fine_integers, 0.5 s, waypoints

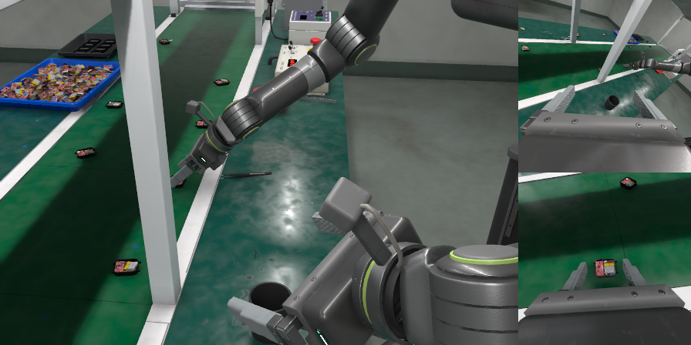R 381 -593 788, 47 -53 -70, -75 -66 0, 66. L 625 46 1077, -2 -90 -44, -95 -12 29, 110. Camera 880 325 1400, -54 -67 -51, -78 62 0
38080,-59268,78790,24035,-10892,10037,6624,62475,4600,107676,17004,-12461,7535,11000

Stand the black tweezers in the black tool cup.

30899,-55202,83769,25533,-8632,10580,3224,62449,4573,107683,16995,-12462,7554,11000
